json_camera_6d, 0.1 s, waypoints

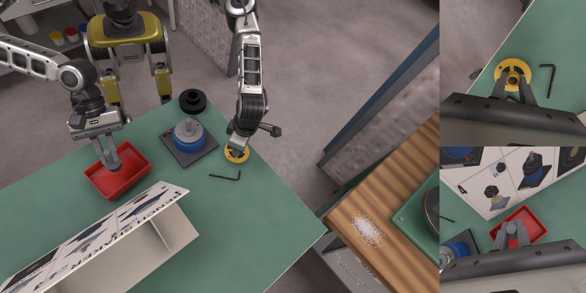R -279 28 664, 13 87 47, -93 27 -24, 17. L 57 6 816, -8 48 87, -42 78 -47, 26. Camera 741, 9 -48 -87
{"right": {"position": [-0.279, 0.028, 0.664], "rotation": [0.333, 0.410, -0.849, -0.934, 0.265, -0.239], "gripper": 0.017}, "left": {"position": [0.057, 0.006, 0.816], "rotation": [0.904, 0.405, -0.135, -0.419, 0.778, -0.468], "gripper": 0.026}}

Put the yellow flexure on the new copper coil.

{"right": {"position": [-0.279, 0.027, 0.664], "rotation": [0.333, 0.410, -0.849, -0.934, 0.265, -0.239], "gripper": 0.000}, "left": {"position": [0.054, -0.036, 0.744], "rotation": [0.902, 0.407, -0.141, -0.423, 0.773, -0.473], "gripper": 0.000}}
